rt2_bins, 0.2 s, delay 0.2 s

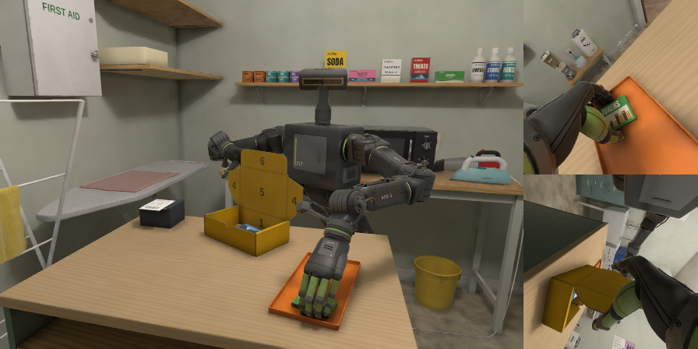R 381 -83 163, 64 60 -48, -69 72 -2, 96, tips 15 -17 120, 21 107 124, 4 112 123, -12 112 119, -28 109 99. L 629 450 19, 2 -5 -100, -97 -25 -1, 69, tips 15 -5 125, 21 -89 126, 4 -89 125, -12 -90 121, -28 -90 109. Base. Camera 1188 862 445, -68 -70 -21, -72 69 1

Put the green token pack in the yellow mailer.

0 128 128 128 128 128 128 0 128 128 128 128 128 128 128 128 128 128 128 128 128 128 128 125 127 128 128 128 128 72 128 128 128 128 128 128 128 128 128 128 128 128 128 128 128 128 128 128
